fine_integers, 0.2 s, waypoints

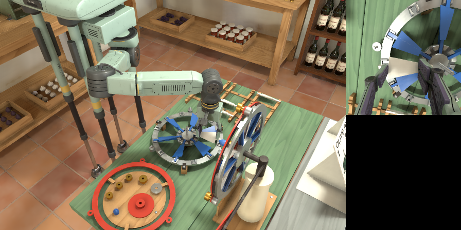R 708 -97 85, 0 0 -100, -98 -22 0, 61. Base. Camera 1052 -776 907, -44 58 -69, 82 56 -5
70753,-9720,8499,-24542,19589,-42,6107,0,0,0

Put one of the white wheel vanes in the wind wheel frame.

70762,-9682,6081,-24601,19520,-59,5422,-18,-31,-1
